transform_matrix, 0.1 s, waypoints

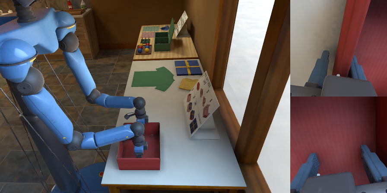R 464 -103 15, 0 0 -100, 0 -100 0, 80. L 461 104 29, 0 0 -100, 1 -100 0, 36. Base. Camera 593 -882 974, -8 82 -56, 100 5 -6
right matrix: 1.000 0.003 0.002 0.464 0.003 -1.000 0.000 -0.103 0.002 0.000 -1.000 0.015; gripper: 0.080
left matrix: 1.000 0.005 0.003 0.461 0.005 -1.000 0.001 0.104 0.003 -0.001 -1.000 0.029; gripper: 0.036
base: 0.000 0.000 0.000

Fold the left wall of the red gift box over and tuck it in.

right matrix: 1.000 0.002 0.000 0.465 0.002 -1.000 0.001 -0.104 0.000 -0.001 -1.000 0.020
left matrix: 1.000 0.005 0.000 0.462 0.005 -1.000 0.016 0.103 0.000 -0.016 -1.000 0.052
base: 0.001 0.000 0.000
